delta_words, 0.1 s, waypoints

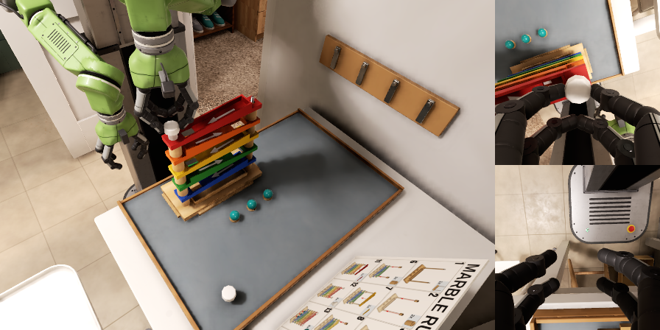R -292 636 556, -5 100 7, 79 0 62, 44, tips 18 -30 146, 18 30 147, -18 30 146, -18 -30 147. L -127 399 448, 0 100 1, -95 0 -33, 22, tips 19 19 146, 18 -19 147, -18 -5 142, -18 5 142. Base. Camera 1446, 4 76 65, 100 -6 0

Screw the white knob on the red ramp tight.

R right 0 tipaway 0 open 1t500500500i500500500m500500500r500500500 L right 0 tipaway 0 open 7t500504501i500496500m500496500r500504501 B500500500
